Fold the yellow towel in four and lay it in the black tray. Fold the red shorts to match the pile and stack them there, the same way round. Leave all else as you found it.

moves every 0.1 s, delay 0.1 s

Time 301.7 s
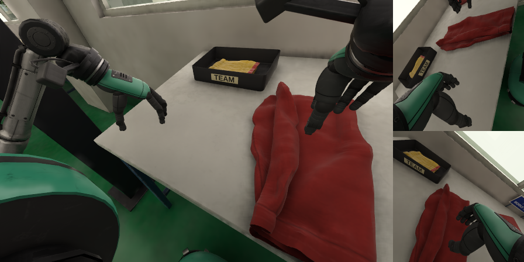C546 R544550300496600503562500578052t515513624i521580625m504580625r488581622l472583609e598503227 L455562323483598495407482469083t515503625i521405625m504404625r487403621l472403606e387562280 E533533

hold
hold
hold
E495501
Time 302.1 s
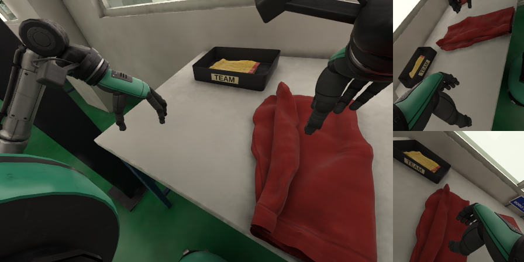C546 R544550300496600503562500578052t515513624i521580625m504580625r488581622l472583609e599503227 L455562323483598495407482469083t515503625i521405625m504404625r487403621l472403606e388562281 E533533

E473504
E441509
E409514
E391517
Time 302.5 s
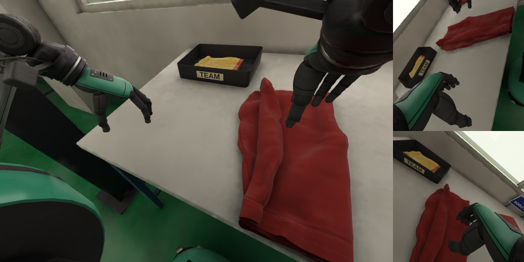C549 R535550306496600503552500585052t515513624i521580625m504580625r488581622l472583609e598502240 L444561317484598493411482458083t515503625i521405625m504404625r487403621l472403606e382561267 E526534

E395516
E420512
hold
hold
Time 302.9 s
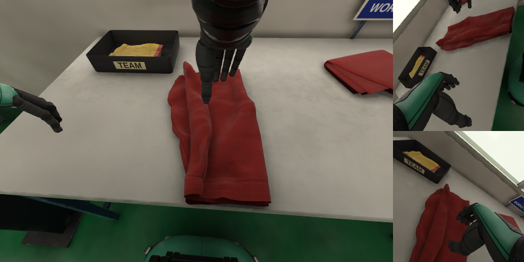C554 R503548314495600501516500599052t515513624i521580625m504580625r488581622l472583609e586500277 L414560290488598487434482427083t515503625i521405625m504404625r487403621l472403606e376559220 E503538

hold
hold
hold
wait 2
R505500501
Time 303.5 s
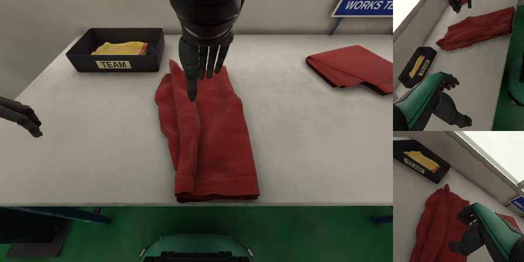C555 R499548314495600500512500599052t515513624i521580625m504580625r488581622l472583609e584500281 L411560286488598487437482424083t515503625i521405625m504404625r487403621l472403606e377559215 E500538

R510500502500499500500
R517500503
R522499504500498500500
R528499506500498500500
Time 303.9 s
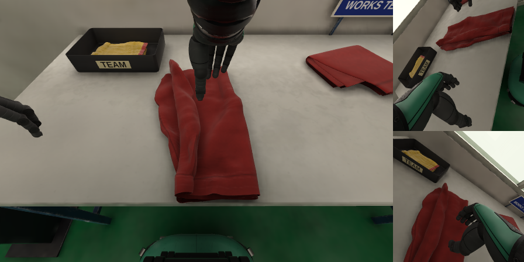C555 R504548315495600500511500599052t515513624i521580625m504580625r488581622l472583609e588501280 L411560286489598487437482424083t515503625i521405625m504404625r487403621l472403606e377559215 E500538

R531499507500498500500
R533500508500498500500
R533500507500497500500
R533500507
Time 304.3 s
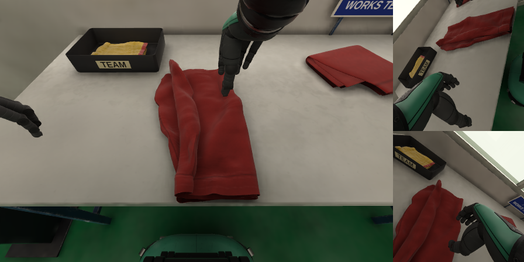C555 R516548318495600500507500600052t515513624i521580625m504580625r488581622l472583609e599505274 L411560286489598487437482424083t515503625i521405625m504404625r487403621l472403606e377559215 E500538

R533500507500498500500
R532500508500498500500
R532499507500497500500e521508477
R533499507
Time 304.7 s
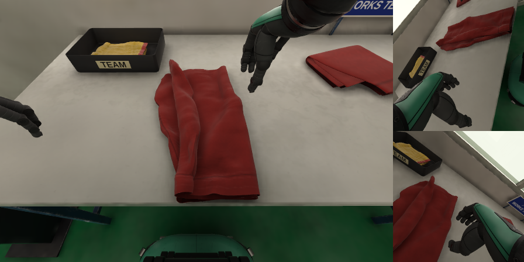C555 R530548321494600500504500600052t515513624i521580625m504580625r488581622l472583609e609511265 L411560286489598487437482424083t515503625i521405625m504404625r487403621l472403606e377559215 E500538

R533499507500498500500
R533500507500497500500
R533500508
R533499508501498500500
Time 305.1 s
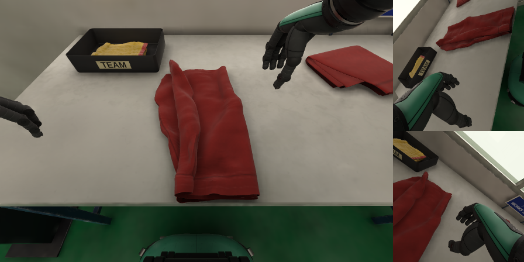C555 R543548324494600500500500600052t515513624i521580625m504580625r488581622l472583609e617515256 L411560286489598487437482424083t515503625i521405625m504404625r487403621l472403606e377559215 E500538

R532499507500498500500
R529500506500498500500
R525500506500498500500
R520500504
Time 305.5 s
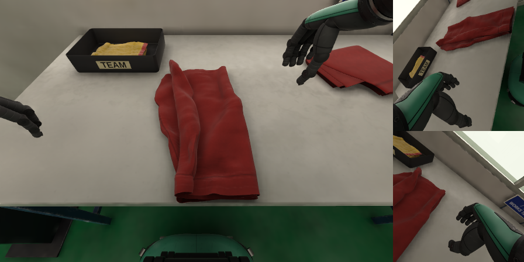C555 R556548327494600500497500600052t515513624i521580625m504580625r488581622l472583609e622519248 L411560286489598487437482424083t515503625i521405625m504404625r487403621l472403606e377559215 E500538

R514500503500499499500
R507500501
hold
R500499500
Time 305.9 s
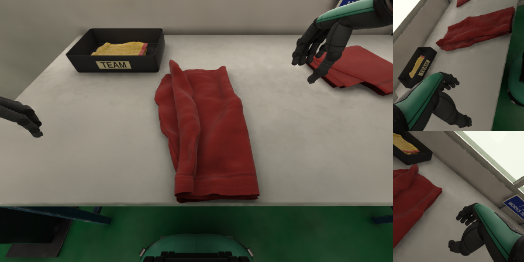C555 R561548328495600500496500600052t515513624i521580625m504580625r488581622l472583609e623521245 L411560286488598487437482424083t515503625i521405625m504404625r487403621l472403606e377559215 E500538

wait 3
L502500501500500499500
L504500503500501498500e501505505
L506501505500502496500e502506507
L508501506500502495500e502507508
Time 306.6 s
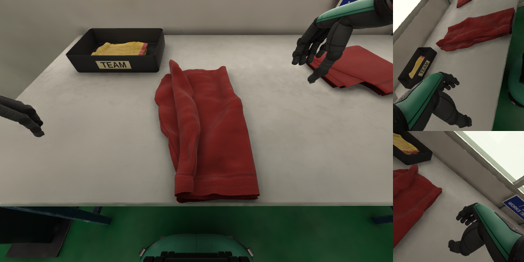C555 R561548328495600500496500600052t515513624i521580625m504580625r488581622l472583609e623521245 L412560287490599487437483424083t515503625i521405625m504404625r487403621l472403606e377560216 E500538

L510501507501502494500e503508509
L513501509501503493500e504510513
L515501511500504492500e505510516
L518500513500505492500e505510519
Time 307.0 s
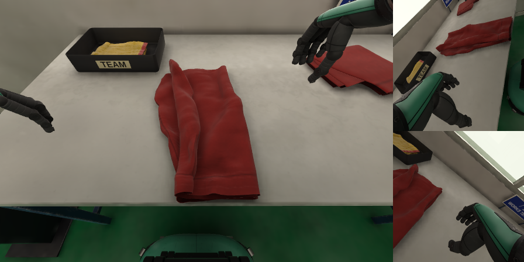C555 R561548328495600500496500600052t515513624i521580625m504580625r488581622l472583609e623521245 L416560290497599487433489427083t515503625i521405625m504404625r487403621l472403606e378563220 E500538

L522499514501506491500e506511521
L525498515501508491500e507511524
L528497515501509491500e508509527
L531495516500509492500e509507530
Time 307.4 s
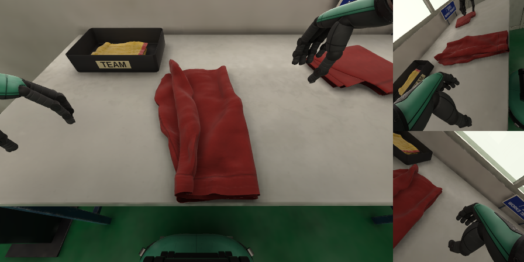C555 R561548328495600500496500600052t515513624i521580625m504580625r488581622l472583609e623521245 L425560295508599487426497433083t515503625i521405625m504404625r487403621l472403606e380567228 E500538

L534493515500510492500e510506533
L537491515501511493500e511503535
L539490514501512494500e511500536
L541488513500512495500e511495537
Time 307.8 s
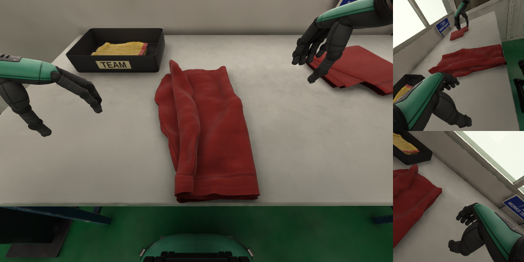C555 R561548328495600500496500600052t515513624i521580625m504580625r488581622l472583609e623521245 L439558301516598485417505444083t515503625i521405625m504404625r487403621l472403606e384569241 E500538

L542488511500512497500e512491537
L543488508500513499500e513487537
L542487506501513501500e513483536
L541488505501512502500e512479534
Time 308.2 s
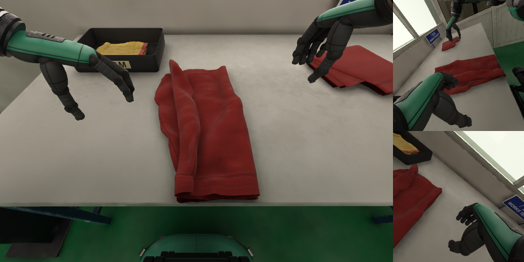C555 R561548328495600500496500600052t515513624i521580625m504580625r488581622l472583609e623521245 L456553306517597482409508460083t515503625i521405625m504404625r487403621l472403606e389565257 E500538

L539490503501511504500e512476532
L536492501501510506500e512473530
L533493500502509507500e512471527
L529494500502508508500e511469524
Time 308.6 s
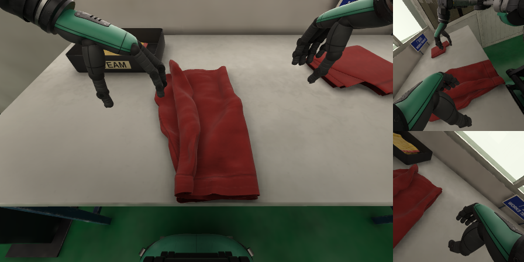C555 R561548328495600500496500600052t515513624i521580625m504580625r488581622l472583609e623521245 L471549307508598480403503476083t515503625i521405625m504404625r487403621l472403606e395555271 E500538

L525496500502507509500e511467520
L521498501502505510500e510467517
L517499501502504510500e510467513
L513500502502502510500e509469511
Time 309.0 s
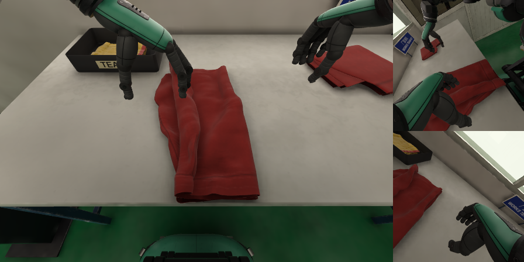C555 R561548328495600500496500600052t515513624i521580625m504580625r488581622l472583609e623521245 L481547307493598482401490486083t515503625i521405625m504404625r487403621l472403606e399542280 E500538

L510499503503501510500e508469508
L506501504503500510500e507473506
L504500504503500508500e506474503
L502501504502500507500e505478502
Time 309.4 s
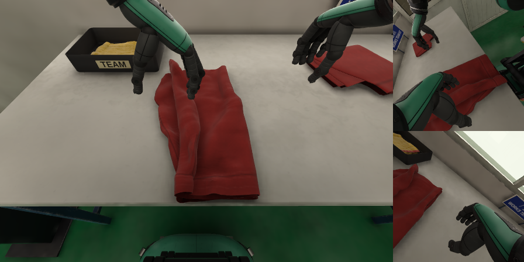C555 R561548328495600500496500600052t515513624i521580625m504580625r488581622l472583609e623521245 L485547308478597486404477487083t515503625i521405625m504404625r487403621l472403606e403529283 E500538

L501500503502499506500e504481501
L500500503502499506500
L500499503502499504500e503488500
L499500502502500503500
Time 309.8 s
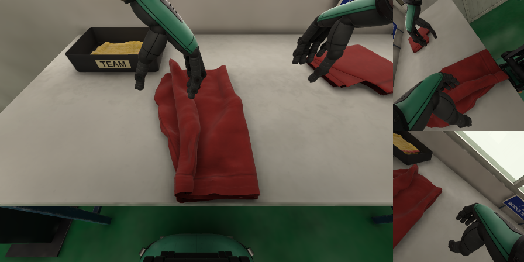C555 R561548327495600500496500600052t515513624i521580625m504580625r488581622l472583609e623521245 L486547310470595488406468486083t515503625i521405625m504404625r487403621l472403606e405522284 E500538

L499499501
hold
hold
L504501499
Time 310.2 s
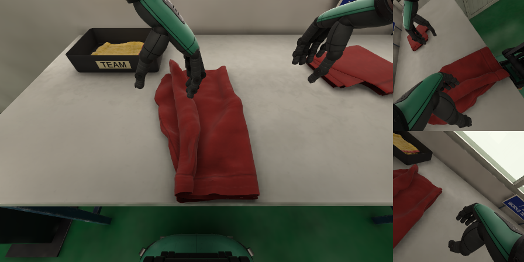C555 R561548328495600500496500600052t515513624i521580625m504580625r488581622l472583609e623521245 L485548311467594490407466485083t515503625i521405625m504404625r487403621l472403606e406520284 E500538

L508503498500500501500
L513506498499501502500
L517508498499501503500
L520511497499502503500
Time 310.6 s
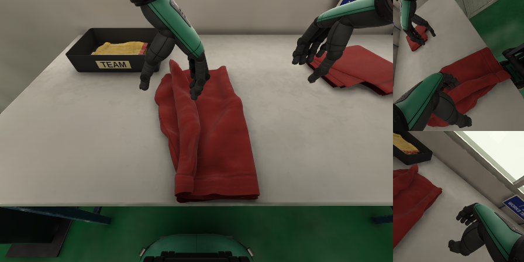C555 R561548328495600500496500600052t515513624i521580625m504580625r488581622l472583609e623521245 L488549311466593490408465486083t515503625i521405625m504404625r487403621l472403606e408520286 E500538

L521513497500502503500e519498509
L519514496500502503500
L517514496500502503500
L515515496500502503500
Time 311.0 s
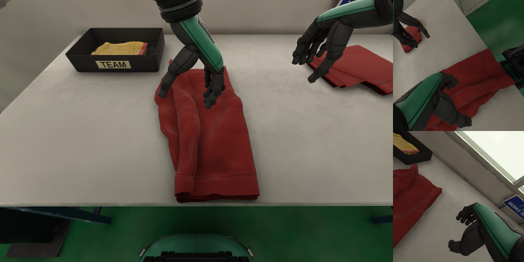C555 R561548328495600500496500600052t515513624i521580625m504580625r488581622l472583609e623521245 L496554309461592490409460488083t515503625i521405625m504404625r487403621l472403606e416519289 E500538

L513516497500502503500
L510516497500502503500
L507516497499502503500
L504517497499502503500
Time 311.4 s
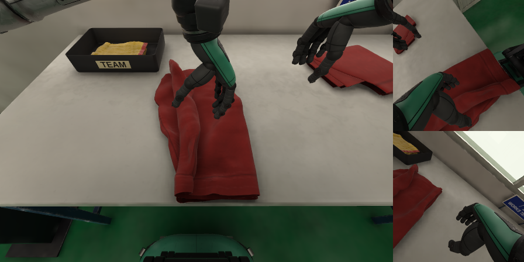C555 R561548328495600500496500600052t515513624i521580625m504580625r488581622l472583609e623521245 L502561308456589490411455491083t515503625i521405625m504404625r487403621l472403606e422522292 E500538

L502518497500502503500
L500519497500501502500
L499519497500500502500e499504500
L497518497500500502500
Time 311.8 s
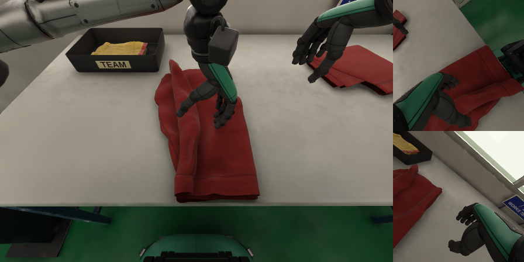C555 R561548328495600500496500600052t515513624i521580625m504580625r488581622l472583609e623521245 L502568307453588491412452493083t515503625i521405625m504404625r487403621l472403606e424524292 E500538

L497516498
L496513498500500501500
L497509499
L498505499
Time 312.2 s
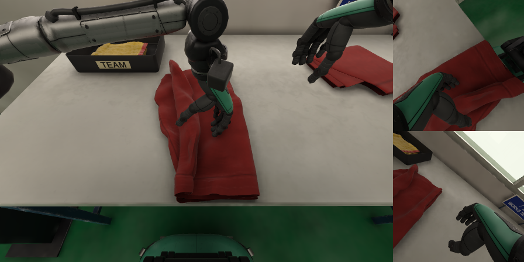C555 R561548328495600500496500600052t515513624i521580625m504580625r488581622l472583609e623521245 L501574306451587491413450493083t515503625i521405625m504404625r487403621l472403606e423526292 E500538

hold
hold
hold
L499499499
L498499498
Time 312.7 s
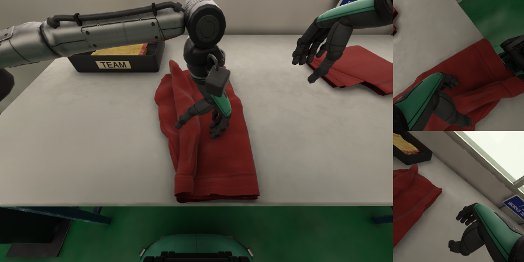C555 R561548328495600500496500600052t515513624i521580625m504580625r488581622l472583609e623521245 L501576306451587491414450493083t515503625i521405625m504404625r487403621l472403606e422526292 E500538

L496499497500500501500
L494500496
L493500496500500501500
L492500495500500502500
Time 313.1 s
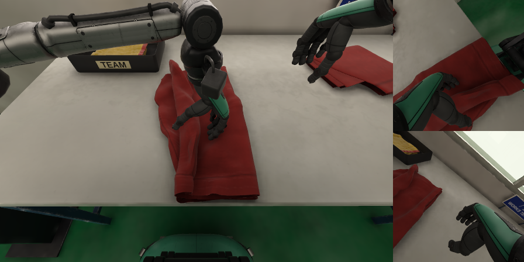C555 R561548328495600500496500600052t515513624i521580625m504580625r488581622l472583609e623521245 L499576305450586491414449493083t515503625i521405625m504404625r487403621l472403606e421526292 E500538

L491500495
L491500495
L491500495499500501500
L491499495
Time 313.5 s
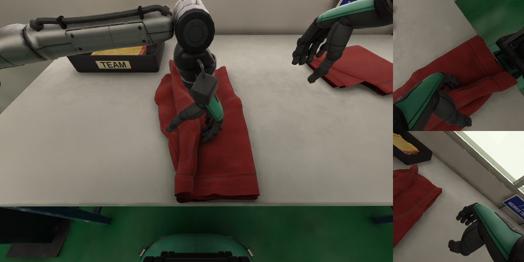C555 R561548328495600500496500600052t515513624i521580625m504580625r488581622l472583609e623521245 L495576303449585491415448493083t515503625i521405625m504404625r487403621l472403606e418526291 E500538

L491499495
L491499495
L490499496
L490499496
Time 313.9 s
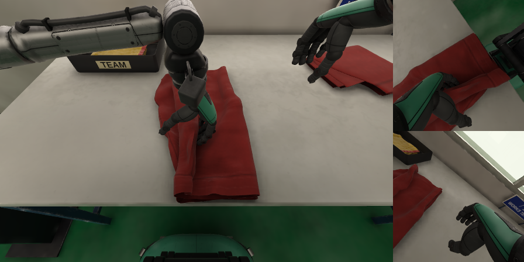C555 R561548328495600500496500600052t515513624i521580625m504580625r488581622l472583609e623521245 L491576301448585490415447494083t515503625i521405625m504404625r487403621l472403606e414527289 E500538

L490499497
L491499497
L491498499500500499500
L491497499500500498500e489497494
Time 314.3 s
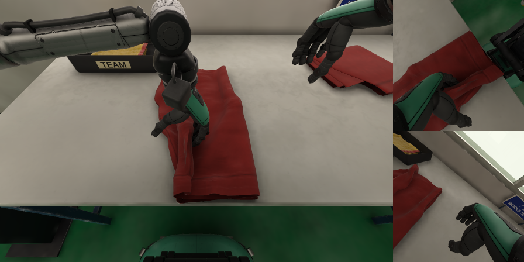C555 R561548328495600500496500600052t515513624i521580625m504580625r488581622l472583609e623521245 L488575300448585490415447494083t515503625i521405625m504404625r487403621l472403606e411527288 E500538

L490496499500500497500
L490495500501500497500
L491494500501500497500
L493494500500500498500
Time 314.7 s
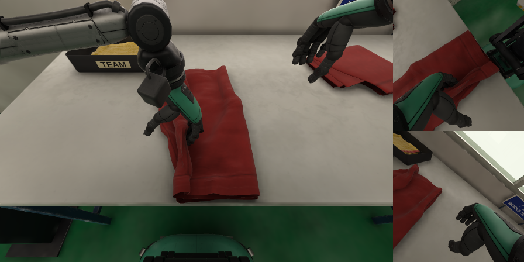C555 R561548328495600500496500600052t515513624i521580625m504580625r488581622l472583609e623521245 L484574300452587491413451493083t515503625i521405625m504404625r487403621l472403606e406526285 E500538

L495495500500500498500
L497497500
hold
hold
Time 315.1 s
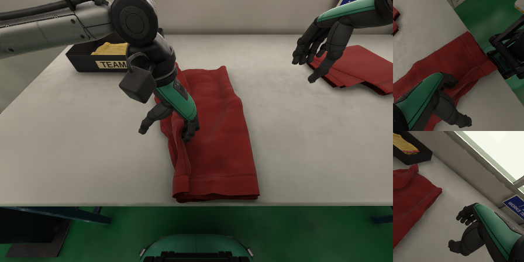C555 R561548328495600500496500600052t515513624i521580625m504580625r488581622l472583609e623521245 L482572300454588491412453493083t515503625i521405625m504404625r487403621l472403606e403526283 E500538

L498499500
L495497500500500499500
L493496500500500498500
L491496499500500498500
L489496499500500498500
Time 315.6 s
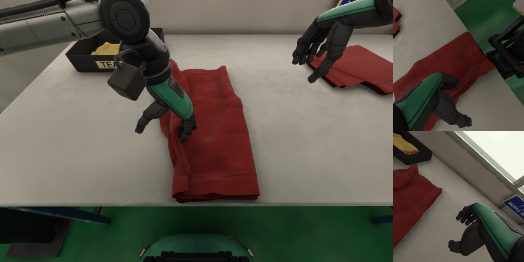C555 R561548328495600500496500600052t515513624i521580625m504580625r488581622l472583609e623521245 L480571300455589491411454493083t515503625i521405625m504404625r487403621l472403606e401526282 E500538

L488496500500500497500
L487498500500500497500
L487499500500500497500
L487501500500500497500
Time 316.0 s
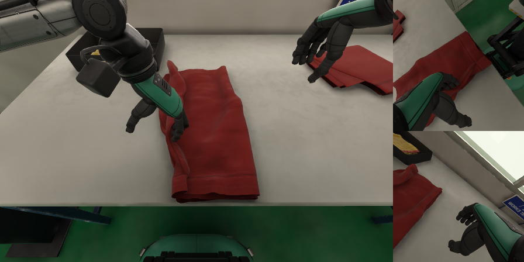C555 R561548328495600500496500600052t515513624i521580625m504580625r488581622l472583609e623521245 L475570300458590491410458493083t515503625i521405625m504404625r487403621l472403606e396527278 E500538

L487502501500500497500
L487503501500500497500
L487504502501500497500
L487504502501500497500
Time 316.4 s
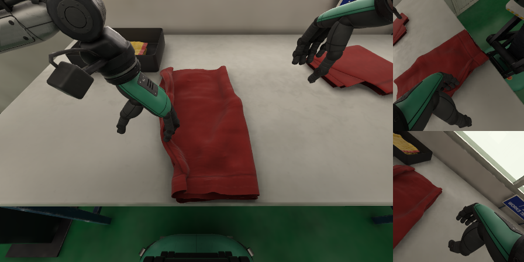C555 R561548328495600500496500600052t515513624i521580625m504580625r488581622l472583609e623521245 L470572301463593492408462493083t515503625i521405625m504404625r487403621l472403606e390529272 E500538

L486505502500500497500
L487504501500500497500
L487504501500500497500
L488504502500500497500
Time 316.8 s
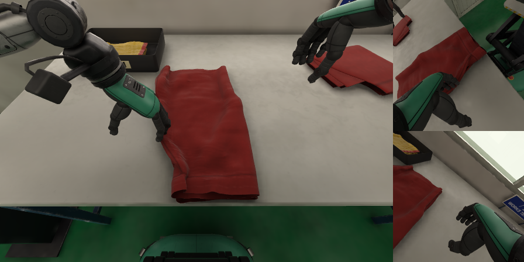C555 R561548328495600500496500600052t515513624i521580625m504580625r488581622l472583609e623521245 L465573301467594492406466493083t515503625i521405625m504404625r487403621l472403606e386530268 E500538

L487505502500499498500
L487505502500499498500
L488505501500500498500
L488504501500500497500
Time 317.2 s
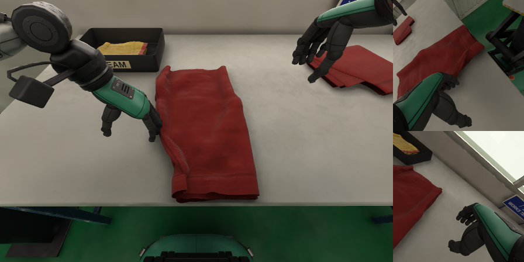C555 R561548328495600500496500600052t515513624i521580625m504580625r488581622l472583609e623521245 L460575302470595492405469492083t515503625i521405625m504404625r487403621l472403606e383532263 E500538

L487503501
L486502501501500498500
L486502500501500498500
L486502499500500497500
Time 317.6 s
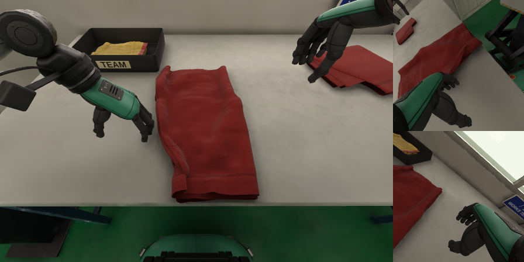C555 R561548328495600500496500600052t515513624i521580625m504580625r488581622l472583609e623521245 L455577303473596493404472492083t515503625i521405625m504404625r487403621l472403606e380532258 E500538

L486501499
L486500500500500498500
L486500500500500498500
L487500500500500498500
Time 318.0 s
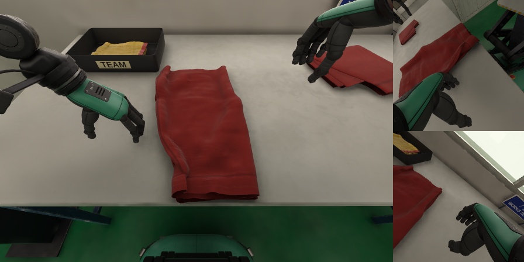C555 R561548328495600500496500600052t515513624i521580625m504580625r488581622l472583609e623521245 L449577303476597493403476492083t515503625i521405625m504404625r487403621l472403606e377532252 E500538

L489500500500500498500
L491498500501500498500
L491497500500500498500
L492494501500500498500
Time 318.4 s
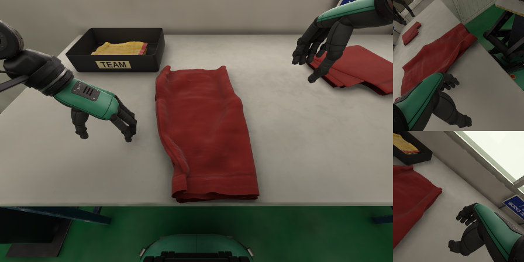C555 R561548328495600500496500600052t515513624i521580625m504580625r488581622l472583609e623521245 L445577303479598493403479492083t515503625i521405625m504404625r487403621l472403606e375532248 E500538

L492493501500500498500
L492490501
L492489502500500498500
L493487502
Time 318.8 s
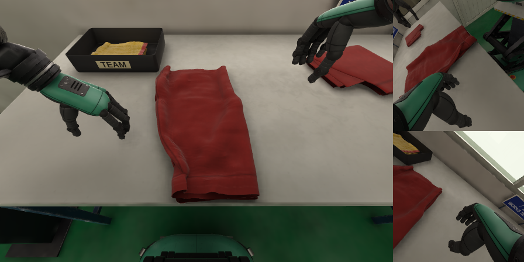C555 R561548328495600500496500600052t515513624i521580625m504580625r488581622l472583609e623521245 L442574303481598493402481493083t515503625i521405625m504404625r487403621l472403606e374532245 E500538

L494487502500500498500
L495485503500500498500
L495484503500500498500
L496484502
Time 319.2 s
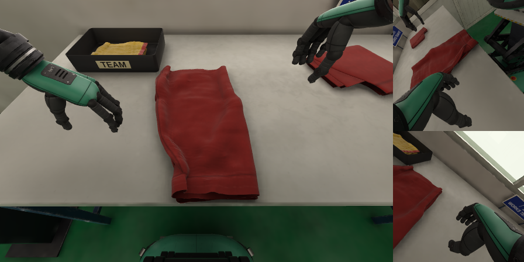C555 R561548328495600500496500600052t515513624i521580625m504580625r488581622l472583609e623521245 L439568304485599493402484492083t515503625i521405625m504404625r487403621l472403606e374531244 E500538

L497485502500500499500
L499488502500500499500e500495501
L499492501500500499500
hold
